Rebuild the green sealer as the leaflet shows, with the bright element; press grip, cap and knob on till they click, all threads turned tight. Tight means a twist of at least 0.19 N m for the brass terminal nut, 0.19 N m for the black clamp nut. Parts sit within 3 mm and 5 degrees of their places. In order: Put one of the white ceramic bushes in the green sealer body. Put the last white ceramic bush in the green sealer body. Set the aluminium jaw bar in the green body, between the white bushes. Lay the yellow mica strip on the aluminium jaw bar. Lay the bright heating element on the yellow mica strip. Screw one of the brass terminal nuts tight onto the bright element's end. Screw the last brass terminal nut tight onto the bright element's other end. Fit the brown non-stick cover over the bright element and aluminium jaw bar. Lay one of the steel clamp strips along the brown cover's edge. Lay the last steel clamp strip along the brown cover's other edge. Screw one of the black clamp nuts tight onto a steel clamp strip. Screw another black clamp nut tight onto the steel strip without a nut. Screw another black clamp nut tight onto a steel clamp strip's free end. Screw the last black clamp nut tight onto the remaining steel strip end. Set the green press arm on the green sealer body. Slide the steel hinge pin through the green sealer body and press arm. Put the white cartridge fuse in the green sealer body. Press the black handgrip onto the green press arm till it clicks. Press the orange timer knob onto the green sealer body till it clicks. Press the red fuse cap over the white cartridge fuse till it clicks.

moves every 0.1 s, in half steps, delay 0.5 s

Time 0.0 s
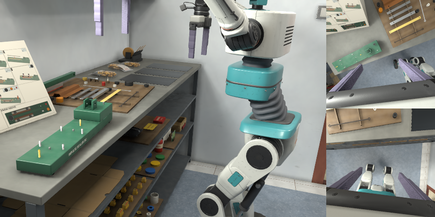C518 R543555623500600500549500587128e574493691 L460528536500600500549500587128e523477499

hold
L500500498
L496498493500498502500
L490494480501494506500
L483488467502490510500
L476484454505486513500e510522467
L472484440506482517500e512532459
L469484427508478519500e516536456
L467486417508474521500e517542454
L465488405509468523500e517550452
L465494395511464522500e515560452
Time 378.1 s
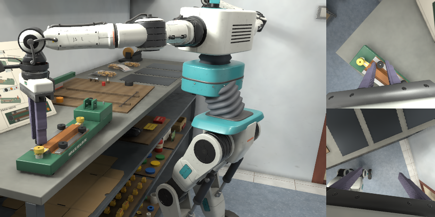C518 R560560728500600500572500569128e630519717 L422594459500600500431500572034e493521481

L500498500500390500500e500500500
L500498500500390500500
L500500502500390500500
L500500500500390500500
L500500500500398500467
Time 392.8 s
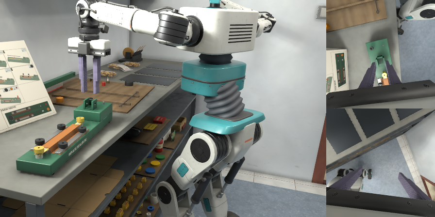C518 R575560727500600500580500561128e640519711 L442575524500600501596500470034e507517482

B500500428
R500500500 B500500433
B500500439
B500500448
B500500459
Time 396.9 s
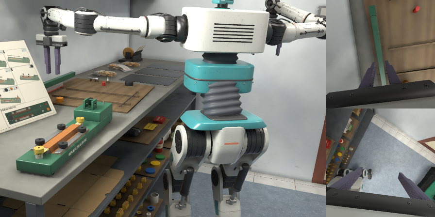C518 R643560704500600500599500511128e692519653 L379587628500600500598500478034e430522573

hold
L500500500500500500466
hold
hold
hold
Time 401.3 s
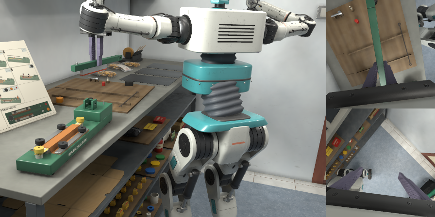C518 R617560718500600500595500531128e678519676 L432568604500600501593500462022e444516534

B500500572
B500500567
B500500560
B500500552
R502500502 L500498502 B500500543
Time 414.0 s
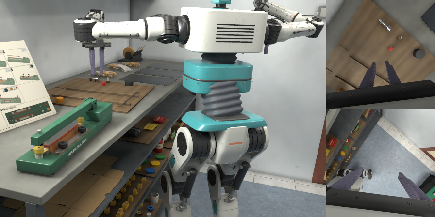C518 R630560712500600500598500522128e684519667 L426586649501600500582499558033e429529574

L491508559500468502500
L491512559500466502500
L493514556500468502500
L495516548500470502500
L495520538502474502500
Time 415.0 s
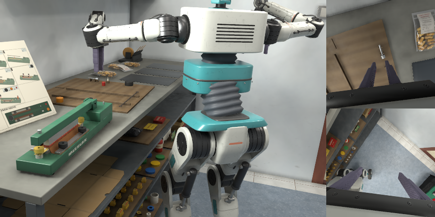C518 R630560712500600500598500522128e684519667 L422590678501600499534500594033e432537605

hold
hold
L498510500500496500500
L498522500500492500500
L500532500
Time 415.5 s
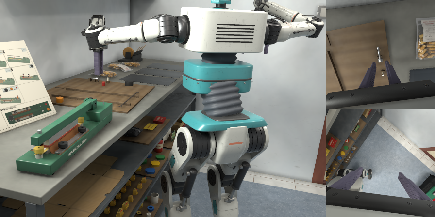C518 R630560712500600500598500522128e684519667 L421594681501600500524500597033e433539608

L500536500e501508494
L500526502e499500496
L500512500e500500498
hold
hold
hold
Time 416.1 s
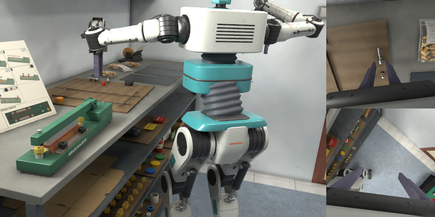C518 R630560712500600500598500522128e684519667 L421598681501600500521500598033e433540608

L500500500500500500467
hold
hold
hold
hold
hold
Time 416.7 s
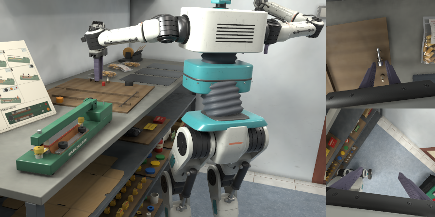C518 R630560712500600500598500522128e684519667 L421602681501600500521500598033e433541607

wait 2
L500480500
L501460496500502500500
L507442484500508500500
L514436467500514500500
L523438444500520500500
L529446429500524498500
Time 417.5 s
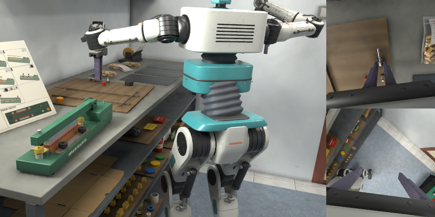C518 R630560712500600500598500522128e684519667 L421602681501600500521500598019e433541607

L532460424500524498500
L530476427498524498500
L523494444498520498500
L514504467498514498500
L507506484498508498500
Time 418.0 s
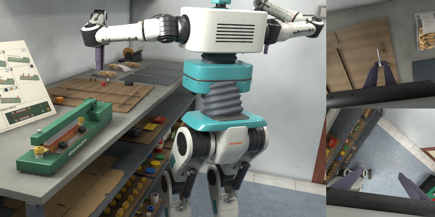C518 R630560712500600500598500522128e684519667 L425586672500600501533499594019e430536600

hold
hold
L500500500
B500500501
B500500506
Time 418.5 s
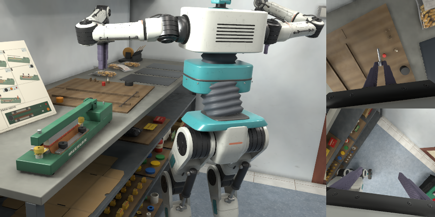C518 R630560712500600500598500522128e684519667 L431582657500600500549500587019e428532585

B500500516
B500500527
R498500500 L498500498 B500500538
R498500500 B500500548
R498500500 L500500498 B500500557
R498500500 B500500564
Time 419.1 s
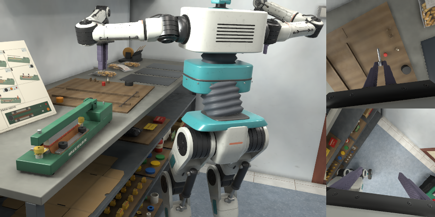C518 R628560713500600500597500523128e684519668 L430582655500600499548500588019e428532583

L500500498 B500500569
B500500574
B500500577
B500500578
B500500577
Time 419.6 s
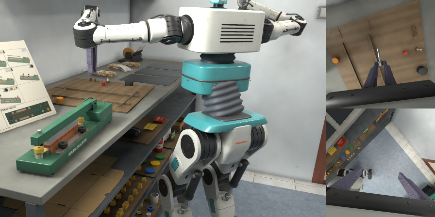C518 R606560722500600500592500540128e671519685 L421582630501600500532500595019e432532562

B500500574
B500500570
B500500565
B500500558
B500500549
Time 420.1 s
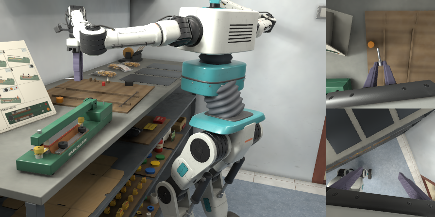C518 R568560728500600500577500564128e640519711 L417582587501600500504500600019e446532525

B500500540
L500500502 B500500530
B500500518
R502500502 B500500507
L498498502
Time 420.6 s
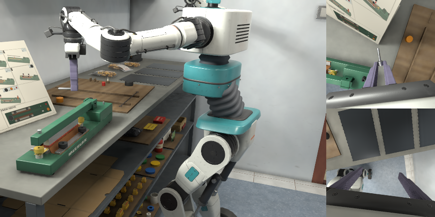C518 R535560724500600500559500581128e608519726 L423582551501600500479500598019e468532496

hold
hold
L500500500
hold
hold
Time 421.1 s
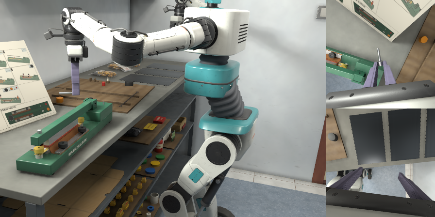C518 R525560721500600500552500585128e595519730 L427582540501600500472500596019e478532487

L511486492500506500500
L525472483500514500500
L547464472500520500500
L563464461500524498500
L578468450500526498500
L589474443500528498500
L594486440500528498500
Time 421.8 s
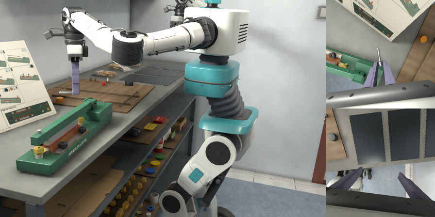C518 R525560721500600500552500585128e595519729 L427581539501600500473500596019e478532487

L592504443502528498500
L578528452502526498500e612454469
L560546461500524498500e583470485
L534552477500516498500
L516548491500508500500
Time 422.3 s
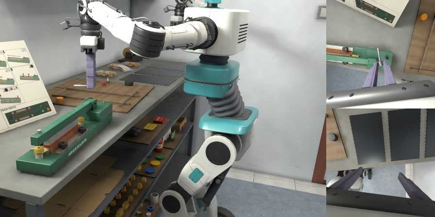C518 R525560721500600500552500585128e595519729 L445572528500600499496501600019e495523475

L505534497500504500500
L502518498
L500508498
L500502500
hold
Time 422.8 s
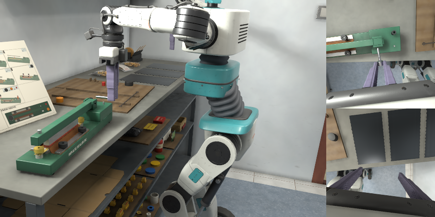C518 R525560721500600500552500585128e595519729 L464581517501600500518500598019e520512468

hold
hold
L496500501
L495500503
L495500503
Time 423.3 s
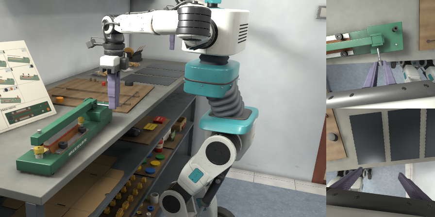C518 R525560721500600500552500585128e595519729 L464586516501600500520500598019e521511468

L492500502
L490500502
L490500502500502500500
L490500502
L488500502
L488500502
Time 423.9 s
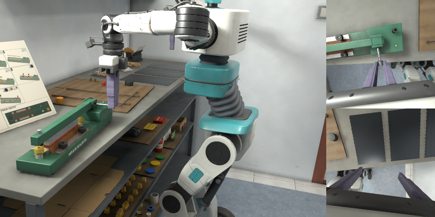C518 R525560721500600500552500585128e595519729 L463586517501600500520500598019e520511468

L490500502
L490500502
L488500502
L488500502
L488500502
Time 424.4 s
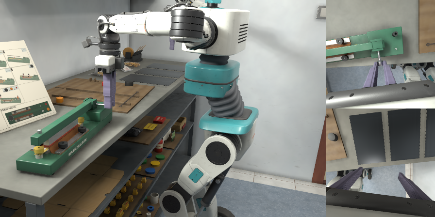C518 R525560721500600500552500585128e595519729 L460586517501600500521500598019e517512468

L488498502
L488498502
L488500502
L490500502
L490500502
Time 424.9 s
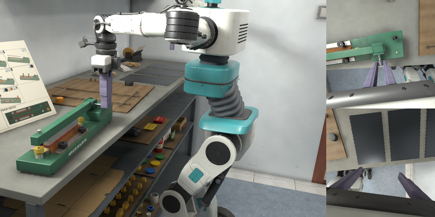C518 R525560721500600500552500585128e595519729 L457586518501600500521500598019e514514468

L488500502
L488500502
L488500502
L490500502
L492500502
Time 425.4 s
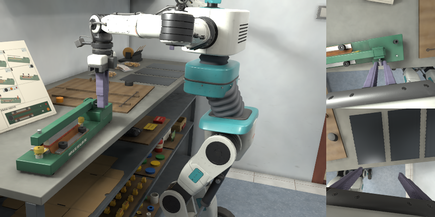C518 R525560721500600500552500585128e595519729 L454586518501600500521500598019e511515469

hold
hold
L500500500500500500510
hold
hold
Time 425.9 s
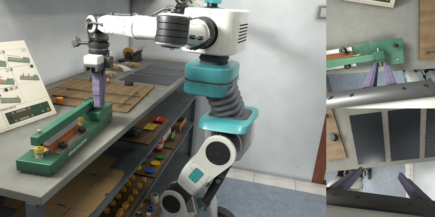C518 R525560721500600500552500585128e595519729 L451586519501600500521500598019e508516470

hold
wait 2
L500494500
L500480500
L499466504
L498454513500502500500
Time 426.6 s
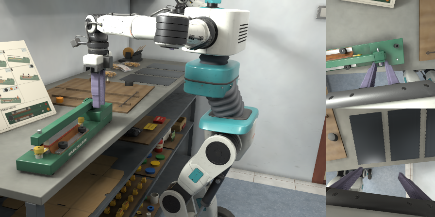C518 R525560721500600500552500585128e595519729 L451586519501600500521500598029e507517470

L500456520
L499472525500502500500
L498488521500504500500
L498496511500502500500
hold
hold
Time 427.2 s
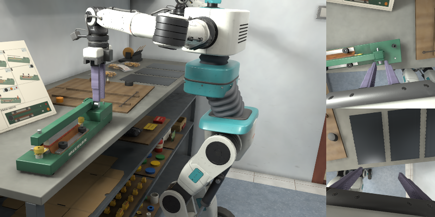C518 R525560721500600500552500585128e595519729 L451579520501600500521500598029e506517470

L500500500500500500489
hold
hold
hold
hold
hold
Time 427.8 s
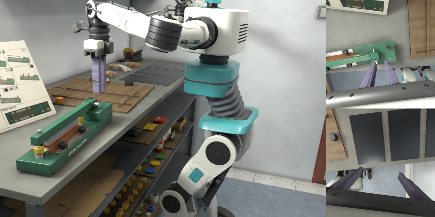C518 R525560721500600500552500585128e595519729 L451575524501600500523500597029e502519471

B500500498
B500500492
B500500483
B500500474
R502500502 B500500465
L500500502 B500500456
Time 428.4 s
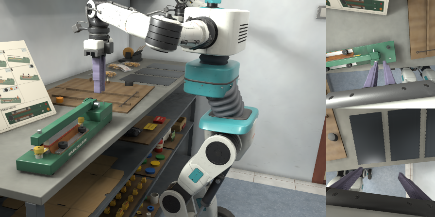C518 R525560721500600500552500585128e595519729 L451575524501600500523500597018e502519471

B500500448
B500500441
B500500435
R502500500 L498500500 B500500430
B500500426
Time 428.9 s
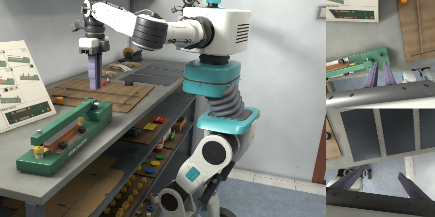C518 R537560725500600500560500580128e606519727 L445575535501600500532500595018e493519477

L500500502 B500500423
B500500421
B500500420
B500500420
B500500421
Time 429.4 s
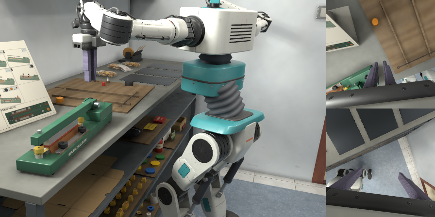C518 R570560728500600500577500563128e635519714 L434575566501600499554500584018e468519497

B500500424
B500500427
B500500432
B500500437
B500500444
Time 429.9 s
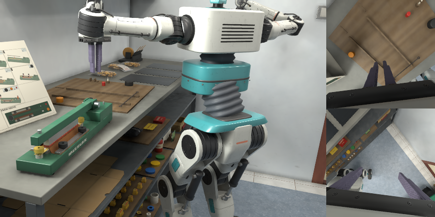C518 R610560720500600500593500537128e668519688 L432575608501600499577500564018e443519531

L500500498 B500500451
R498500500 B500500459
B500500467
B500500476
L498500500 B500500486
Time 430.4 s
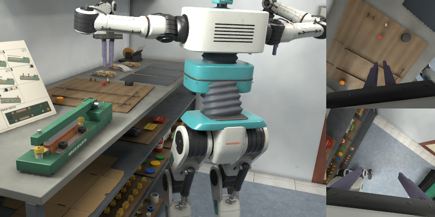C518 R642560705500600500599500512128e690519657 L441575642500600499591500542018e431519566

R498500502 L498500498
hold
hold
hold
L498500502
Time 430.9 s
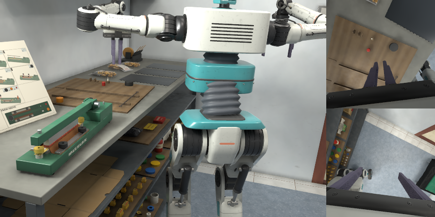C518 R655560694500600500600500499128e698519639 L448575658500600499595500530018e429519586

L492496512500502500500
L483494526
L471504540500504500500
L465516550500506500500
L460530557502506502500
L461540559502504502500
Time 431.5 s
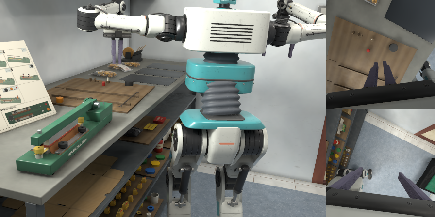C518 R656560694500600500600500499128e698519638 L448575658500600499595500530018e429519587

L465550550500504502500
L473554538500504502500
L484548524
L492538512502502502500
L497526505
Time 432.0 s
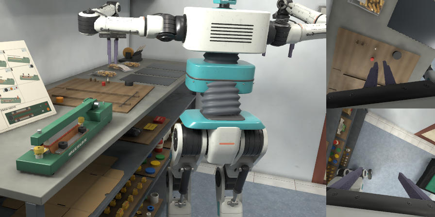C518 R655560694500600500600500499128e698519638 L440578669500600499597500526018e428524597

L498516500
L500506500
hold
hold
L500510500
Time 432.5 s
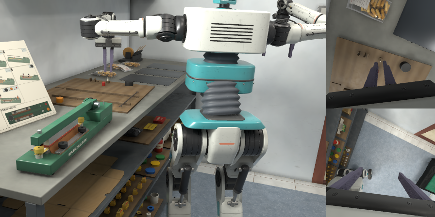C518 R656560694500600500600500499128e698519638 L434590678500600499597500523018e428529604

L502522498
L502530498
L500530500
L500520500
L500510500
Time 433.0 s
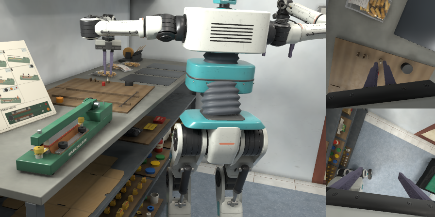C518 R656560694500600500600500499128e698519638 L434593678500600500597500523018e428529603

hold
hold
L500500500500500500482
hold
hold
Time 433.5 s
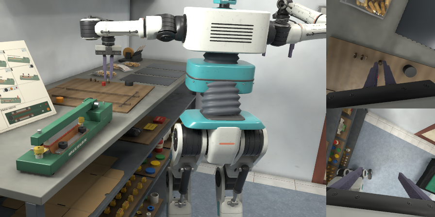C518 R655560694500600500600500499128e698519638 L434599678500600500597500523018e428530603

hold
hold
hold
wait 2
L500480500
L502458498
